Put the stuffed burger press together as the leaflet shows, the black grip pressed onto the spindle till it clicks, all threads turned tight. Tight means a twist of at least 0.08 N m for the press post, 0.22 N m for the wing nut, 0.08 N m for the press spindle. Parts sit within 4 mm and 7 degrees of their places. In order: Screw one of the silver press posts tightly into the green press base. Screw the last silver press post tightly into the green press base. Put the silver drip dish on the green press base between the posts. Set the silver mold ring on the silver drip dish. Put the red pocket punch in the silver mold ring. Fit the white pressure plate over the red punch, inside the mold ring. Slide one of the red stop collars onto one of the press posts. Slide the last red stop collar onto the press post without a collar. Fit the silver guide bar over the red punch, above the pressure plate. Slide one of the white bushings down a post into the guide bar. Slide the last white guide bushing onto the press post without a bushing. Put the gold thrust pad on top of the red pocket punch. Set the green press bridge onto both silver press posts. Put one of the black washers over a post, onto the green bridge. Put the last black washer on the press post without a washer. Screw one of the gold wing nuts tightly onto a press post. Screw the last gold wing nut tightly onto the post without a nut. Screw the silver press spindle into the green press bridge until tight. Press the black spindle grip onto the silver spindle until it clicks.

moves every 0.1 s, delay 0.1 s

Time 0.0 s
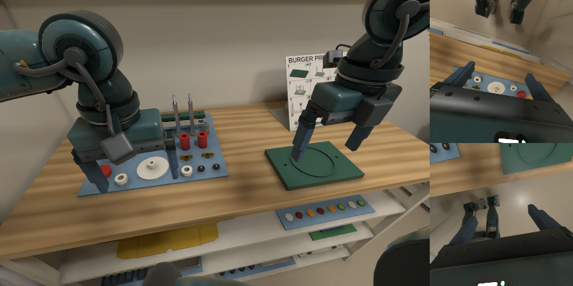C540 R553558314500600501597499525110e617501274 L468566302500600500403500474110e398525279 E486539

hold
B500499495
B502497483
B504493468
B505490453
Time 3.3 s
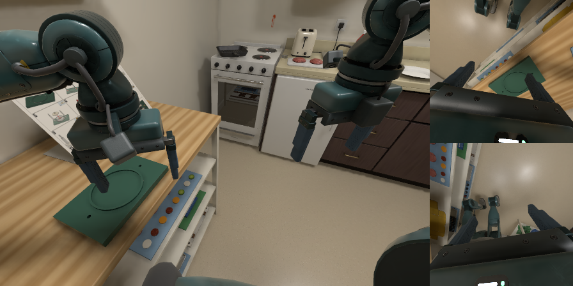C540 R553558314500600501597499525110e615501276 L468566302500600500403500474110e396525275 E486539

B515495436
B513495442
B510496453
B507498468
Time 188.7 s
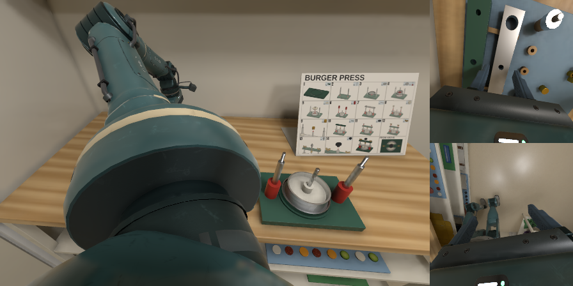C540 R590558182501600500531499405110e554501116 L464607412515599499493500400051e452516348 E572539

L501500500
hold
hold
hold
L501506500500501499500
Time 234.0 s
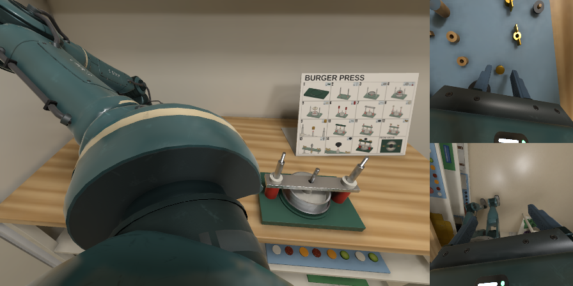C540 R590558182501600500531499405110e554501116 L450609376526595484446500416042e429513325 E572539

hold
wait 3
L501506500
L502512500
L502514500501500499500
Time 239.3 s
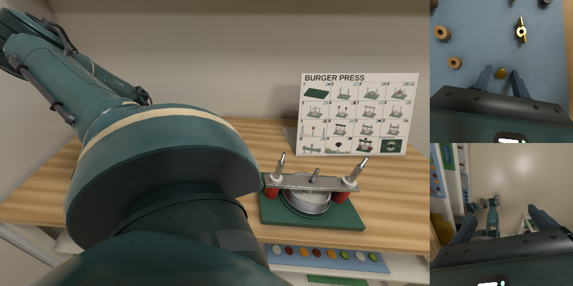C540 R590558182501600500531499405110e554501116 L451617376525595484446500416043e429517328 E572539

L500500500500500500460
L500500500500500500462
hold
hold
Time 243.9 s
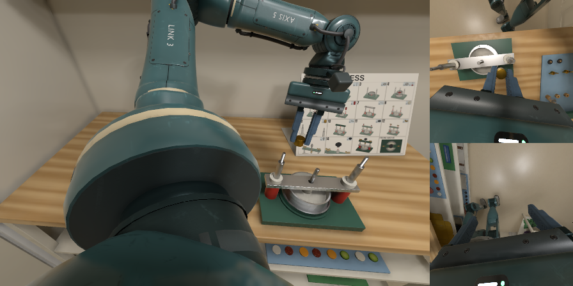C540 R590558182501600500531499405110e554501116 L554568332488596474408499540021e487500350 E572539

L527532489499510499500
L515529495500506499500
L505519499
L501509500
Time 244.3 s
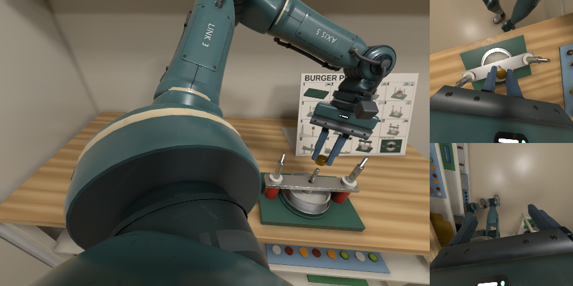C540 R590558182501600500531499405110e554501116 L566579327483595475416500555021e505500348 E572539

hold
hold
hold
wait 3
L500501500
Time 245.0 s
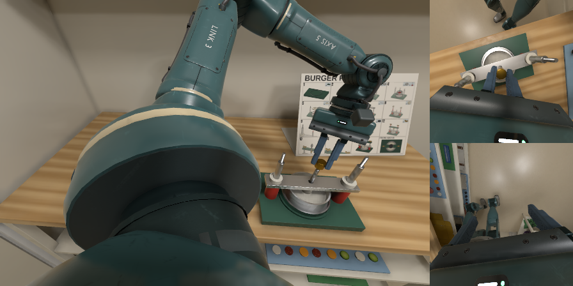C540 R590558182501600500531499405110e554501116 L566582327484596475416500555021e506501349 E572539

L500503499
L500504499
L500504500
L500504500
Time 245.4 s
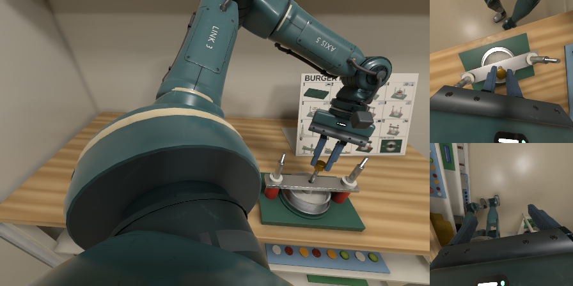C540 R590558182501600500531499405110e554501116 L566583327484596475416500555021e506501349 E572539

L500505500
L500506500
L500508500
L500507500
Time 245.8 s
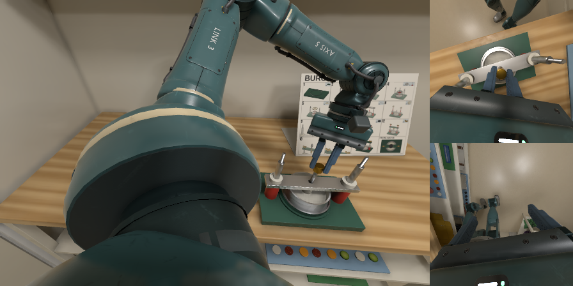C540 R590558182501600500531499405110e554501116 L566585327484596475416500555021e507502349 E572539

L500504500
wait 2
L500500500
hold
L500500500500500500513
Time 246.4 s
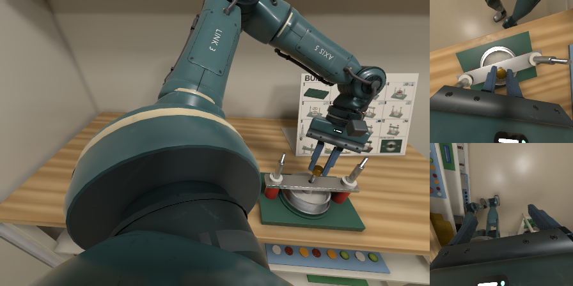C540 R590558182501600500531499405110e554501116 L566587327484596475416500555021e508503349 E572539

hold
hold
hold
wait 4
L500490500
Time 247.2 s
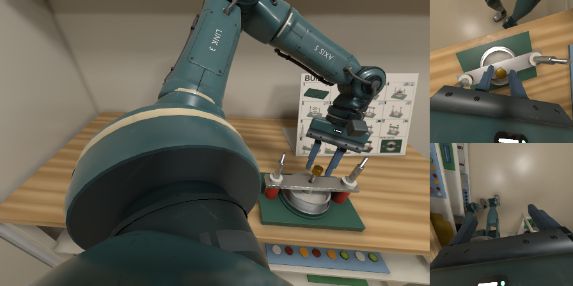C540 R590558182501600500531499405110e554501116 L566587327484596475416500555034e508503349 E572539

L501480499500500500526
L503473496500497500500
L503472496500491500500
L497481503500481500500
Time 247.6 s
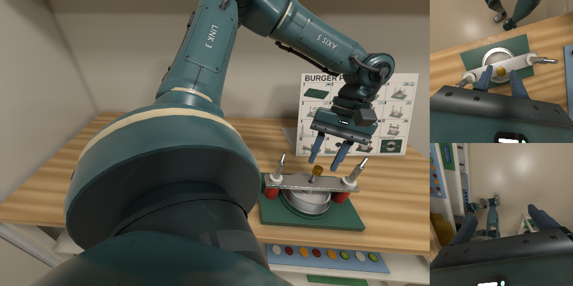C540 R590558182501600500531499405110e554501116 L567579326484596475415500553042e506500348 E572539

L489490512500471500500
L485496516500466500500e466499503
L485498516500465500500
L486499516501466500500
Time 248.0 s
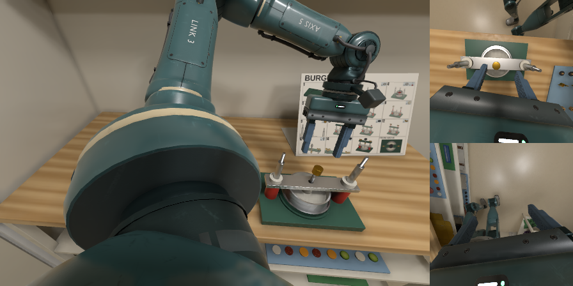C540 R590558182501600500531499405110e554501116 L563573330496596471401500516060e494498349 E572539

L487500516501466500500
L487500517500466500500e472495495
L486501517500466501500e475491491
L486501517500466501500e477488487
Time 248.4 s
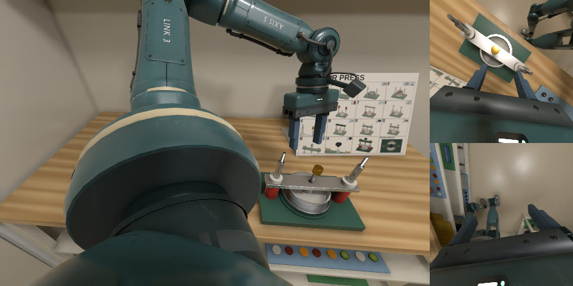C540 R590558182501600500531499405110e554501116 L557573337511596473407501464060e480498348 E572539

L486501517501467501500
L485501518501466501500
L485502519500466500500
L485502519500466500500e486489485
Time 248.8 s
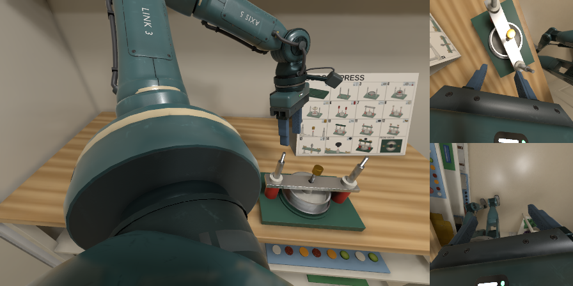C540 R590558182501600500531499405110e554501116 L550574345522596483438500421060e471492342 E572539

L485502519500466501500e487493488
L485502519501466501500e486497491
L484503519501466501500e486499493
L483503519500466500500e487500494
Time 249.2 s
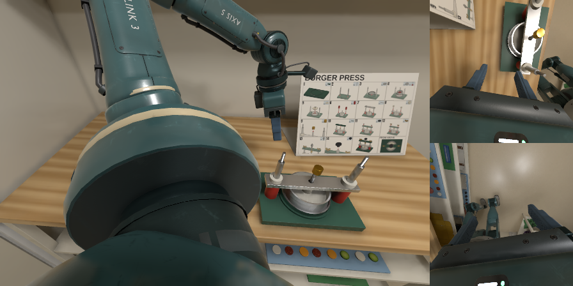C540 R590558182501600500531499405110e554501116 L544575354528596496486500401060e464489336 E572539

L483503519500466500500e488501495
L482503520500465501500e490502497
L482503520500466501500e492503498
L481504520500465500500e492505500
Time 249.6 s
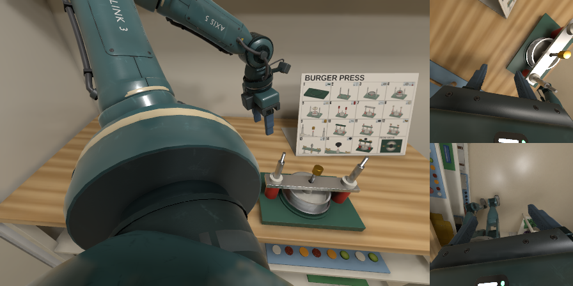C540 R590558182501600500531499405110e554501116 L536576362526596510538500407060e459489334 E572539

L481504519500465500500e491507502
L480504519500466501500e497503501
L480505520500466501500e500501501
L479505520500465500500e502500501
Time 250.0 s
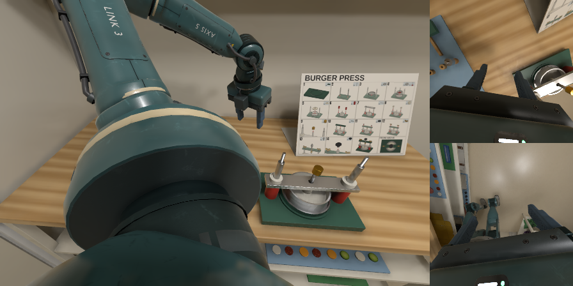C540 R590558182501600500531499405110e554501116 L527578371517596521579499439060e456492334 E572539

L479505520500465500500
L478505520499466500500
L478505520499466500500
L478506520500466500500
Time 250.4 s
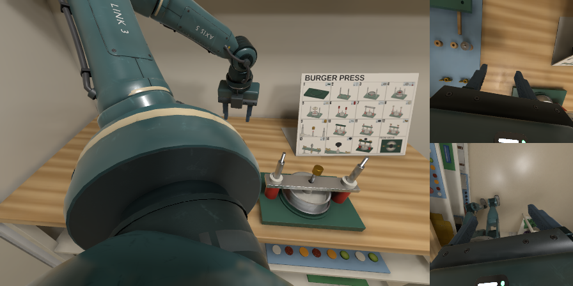C540 R590558182501600500531499405110e554501116 L518580380504596526599499487060e458490335 E572539

L477507520500465500500
L477507521500465500500
L476508521500466500500
L476508521500466500500
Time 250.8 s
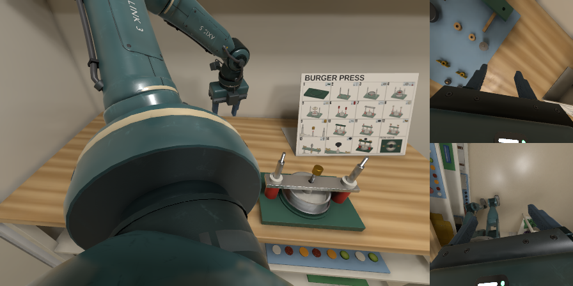C540 R590558182501600500531499405110e554501116 L508583389491597524592499540060e464489336 E572539

L475509522500466500500
L473510524500466500500
L472511525499467500500
L471512526500469500500
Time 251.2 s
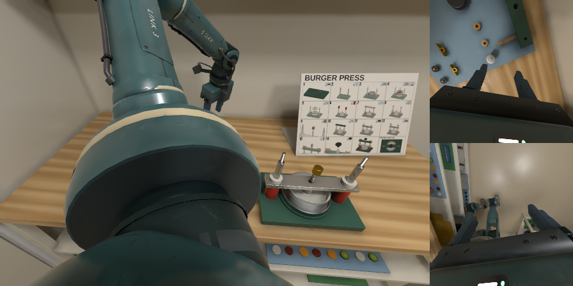C540 R590558182501600500531499405110e554501116 L496587399481597516559499581060e469492341 E572539

L471514527500471500500
L471515528500476500500
L472516528500483500500
L471517528501489500500
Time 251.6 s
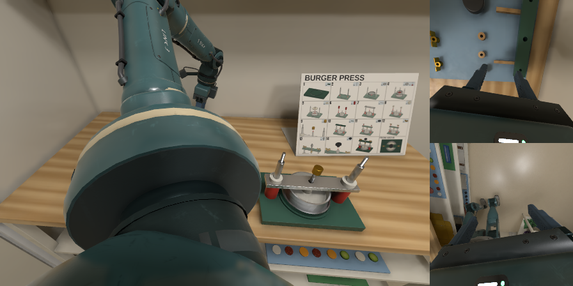C540 R590558182501600500531499405110e554501116 L484593411477597505519500598060e471502349 E572539

L472519528501495500500
L474520527
L477521525
L484517518
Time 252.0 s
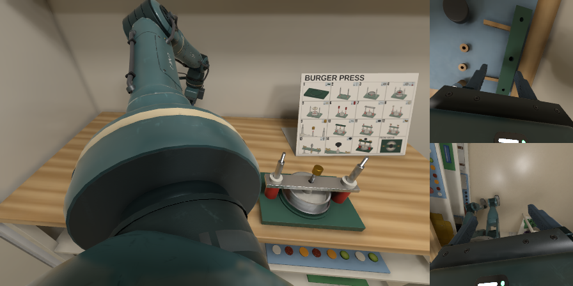C540 R590558182501600500531499405110e554501116 L471601423477597503508499600060e470517355 E572539

L490511511
L496504505
L499501501500500501500
L500500500
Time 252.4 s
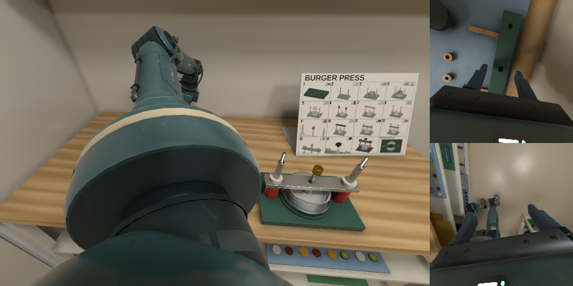C540 R590558182501600500531499405110e554501116 L466606429477597503509499600060e469526358 E572539

hold
hold
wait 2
L500506500
L500512500
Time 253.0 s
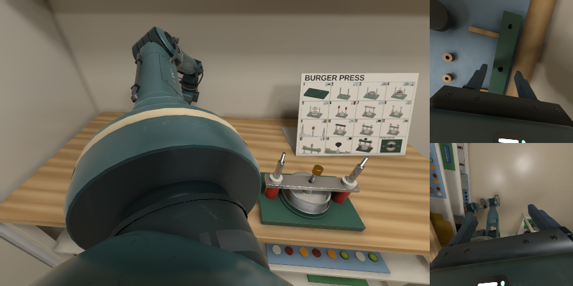C540 R590558182501600500531499405110e554501116 L466606429476597503509499600060e470526358 E572539

L500515500
L500515500501500499500
L499512500
L500508499500500500500
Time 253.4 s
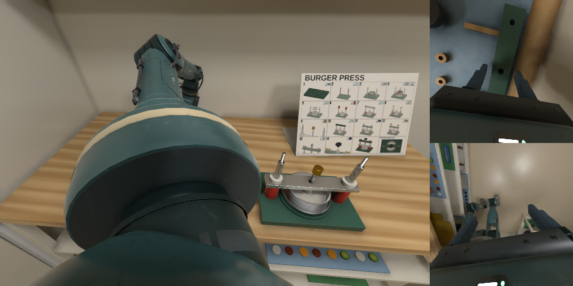C540 R590558182501600500531499405110e554501116 L466612429476597503509499600060e469530359 E572539

L500504500
hold
hold
L500500500500500500460
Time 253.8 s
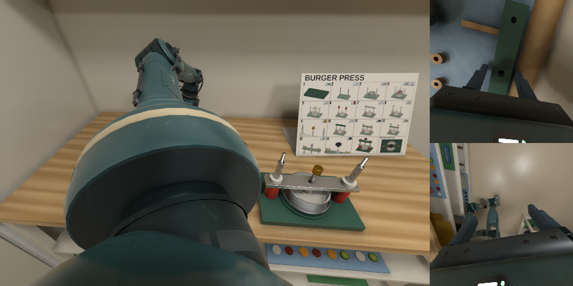C540 R590558182501600500531499405110e554501116 L466614429476597503509499600060e469532359 E572539

L500500500500500500460
L500500500500500500460
L500500500500500500460
L500499500500500500460
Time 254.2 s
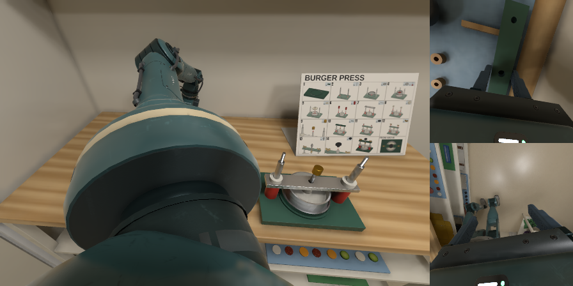C540 R590558182501600500531499405110e554501116 L466614429476597503509499600040e469532359 E572539

hold
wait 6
L500494500
L500489500
L500482500
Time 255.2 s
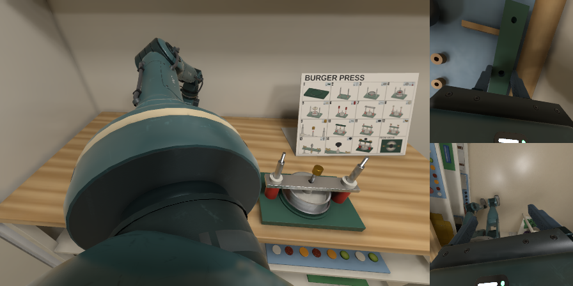C540 R590558182501600500531499405110e554501116 L466614428476597503509499600040e469531359 E572539

L500478500
L501478500
L501484499
L500491499
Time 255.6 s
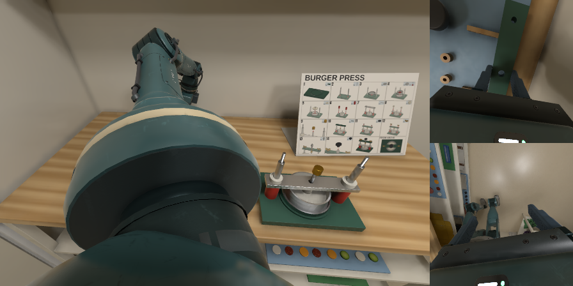C540 R590558182501600500531499405110e554501116 L466607429477597503509499600040e470526358 E572539

hold
L500497500
hold
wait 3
L503486498500502500500
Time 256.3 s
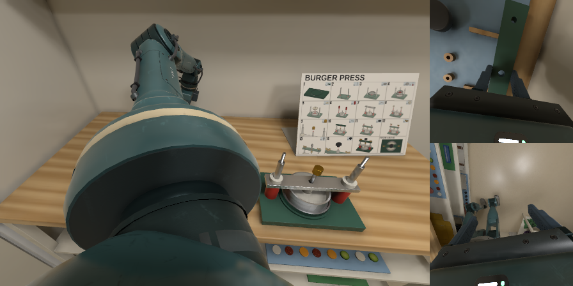C540 R590558182501600500531499405110e554501116 L466605428477597503509499600040e470525357 E572539

L507474494500506500500
L516466486501513500500
L524466476500521500500e493455481
L529470470500526501500
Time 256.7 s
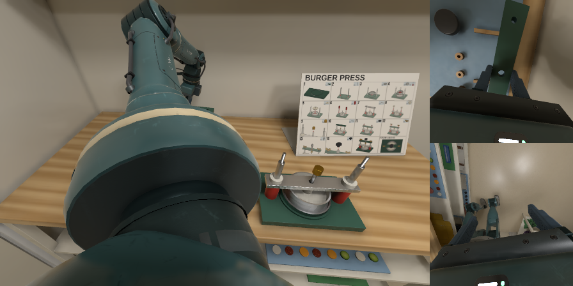C540 R590558182501600499531499405110e554501116 L471595424477597507523499597040e469515354 E572539

L531475468500529501500
L534480466499530500500
L535483466499530500500
L536484466500531500500
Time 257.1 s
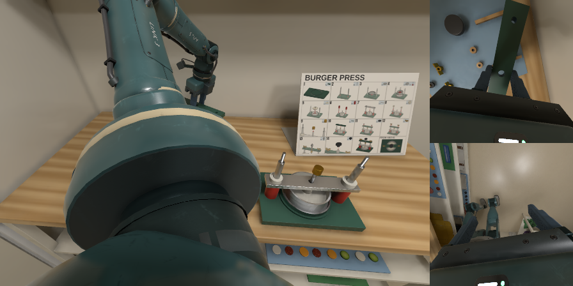C540 R590558182501600499531499405110e554501116 L485586410481597516563499578040e466497344 E572539

L537484466500532499500
L537484465500531500500
L537485465499531500500e488493487
L536485465499531500500e480504493
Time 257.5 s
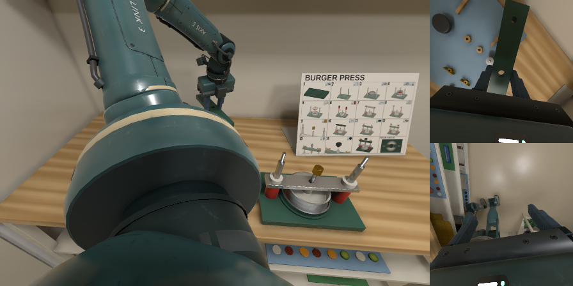C540 R590558182501600499531499405110e554501116 L501581394491597524592500539040e463489336 E572539

L536485465500531500500e476512498
L537485465500531499500e481514502
L538485464500532499500e489510502
L537485464500531500500
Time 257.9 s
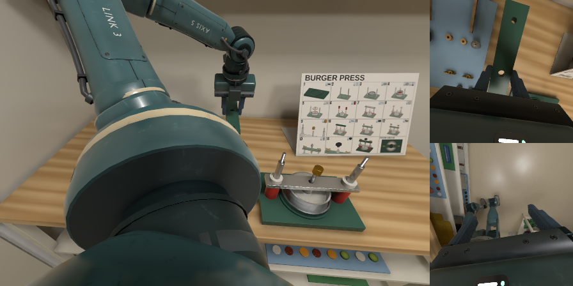C540 R590558182501600500531499405110e554501116 L517575379503597525600500491040e455492334 E572539

L537485464499531500500
L536485464499531500500
L536485463500531499500
L536485463500531499500
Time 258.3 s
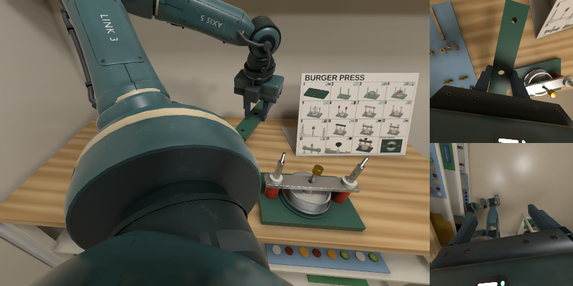C540 R590558182501600499531499405110e554501116 L533569363513597521584500445040e455495336 E572539

L536485463499531500500
L536486462499531500500
L536487462500531499500
L535489462499532499500
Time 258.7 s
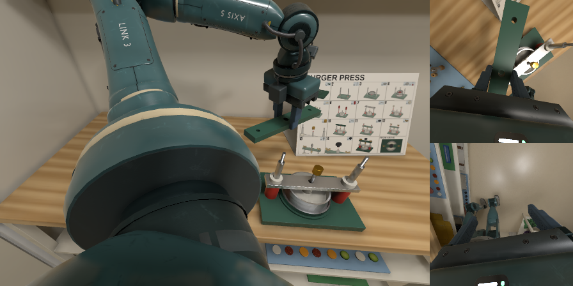C540 R590558182501600499531499405110e554501116 L548564347521597512548501412040e462499344 E572539

L535492462499532499500
L533502465499529499500
L529512469499525499500
L518515481499515499500
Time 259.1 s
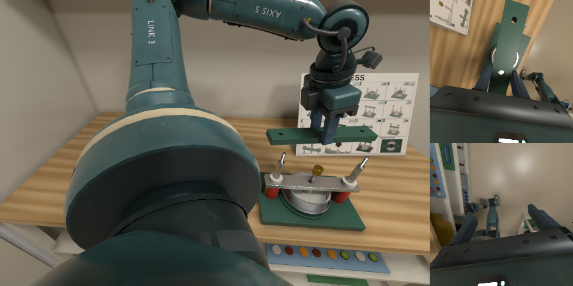C540 R590558182501600499531499405110e554501116 L563564331524597501503500400040e476498348 E572539

L507513493500506499500
L501506499
L500500500
L500498499
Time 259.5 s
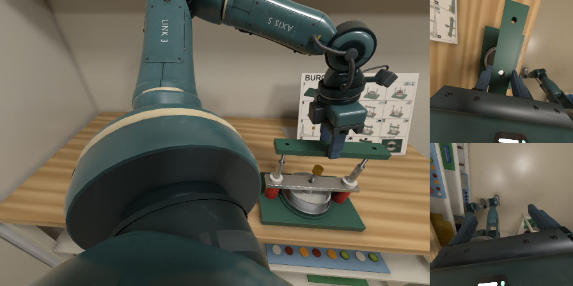C540 R590558182501600499531499405110e554501116 L566569327525597498493500400040e483498349 E572539

hold
hold
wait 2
L500500500
L500502500
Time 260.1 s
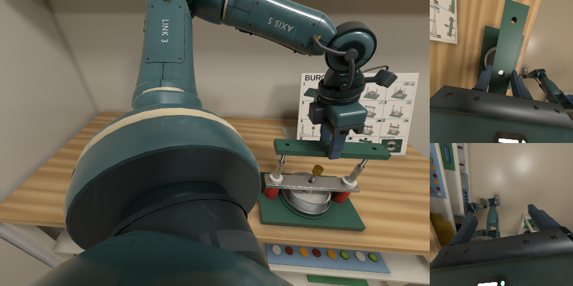C540 R590558182501600500531499405110e554501116 L566569327525597498493500400040e483498349 E572539

L500502500
L500502500
L499502500
L499502499
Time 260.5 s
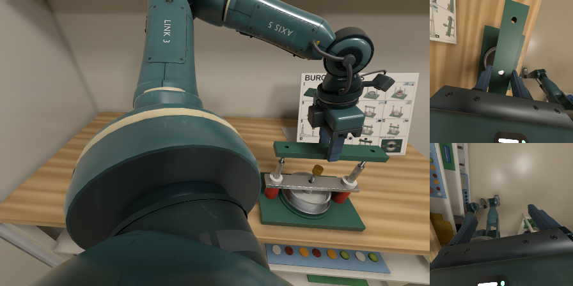C540 R590558182501600500531499405110e554501116 L567571327525597498493500400040e484498349 E572539

L500501499
L500500500
hold
L499499500
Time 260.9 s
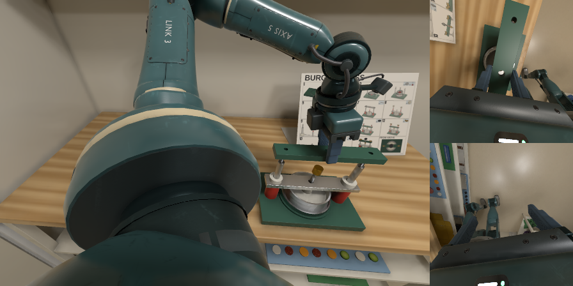C540 R590558182501600500531499405110e554501116 L567573327524597498493500400040e484499349 E572539

hold
hold
hold
L500503499
L500508499
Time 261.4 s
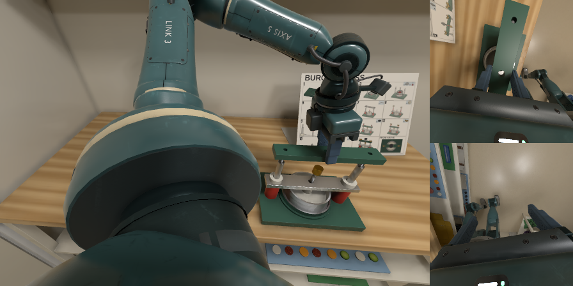C540 R590558182501600500531499405110e554501116 L566573327524597498493500400040e484499349 E572539

L499510500
L500509500
L499506500
L499502499
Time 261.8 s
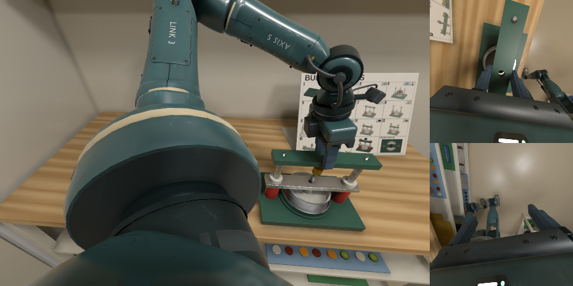C540 R590558182501600500531499405110e554501116 L567578327525597498493500400040e486500350 E572539

L500499499
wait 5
L499499500
hold
hold
L500501500500500500512
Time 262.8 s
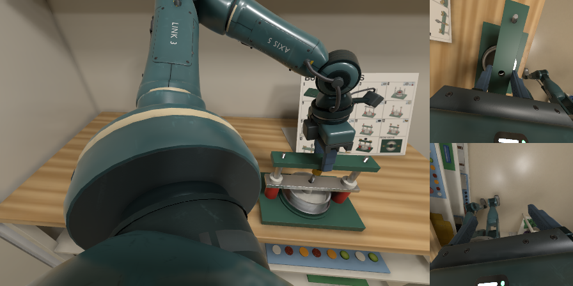C540 R590558182501600500531499405110e554501116 L567579328524597498493500400040e486500350 E572539

hold
hold
hold
hold
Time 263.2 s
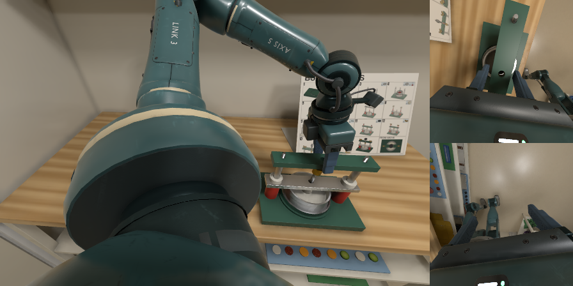C540 R590558182501600500531499405110e554501116 L567579328525597498493500400052e486500350 E572539

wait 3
L500491499
L499480500500501500483
L493471501500504500500
L484469503500508500500
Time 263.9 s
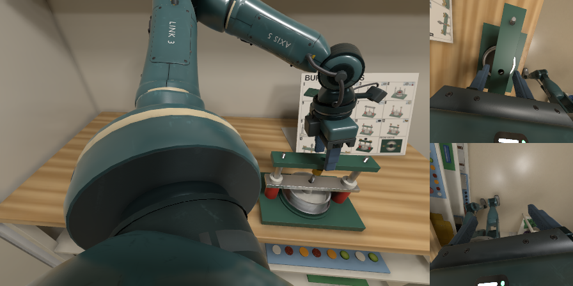C540 R590558182501600500531499405110e554501116 L566575327525597498493500400047e485499350 E572539

L472481506500513500500
L462496507500517501500
L462504506500518501500
L468507505500517501500e470531502
